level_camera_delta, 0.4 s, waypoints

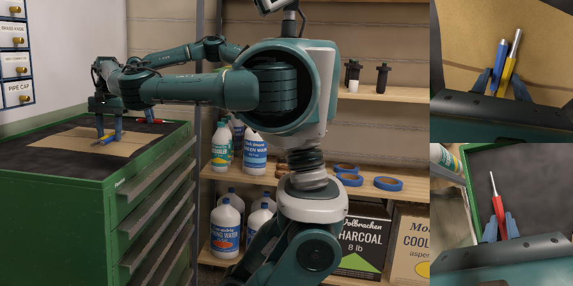R -233 289 1365, 27 96 -3, -13 0 -99, 18. L -316 288 1095, 0 100 -1, -97 0 22, 47. Base. Camera 1265, 1 26 96, 100 -3 0

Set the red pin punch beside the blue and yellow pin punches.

R497456480500488500482 L510459486496517506500 B500500500
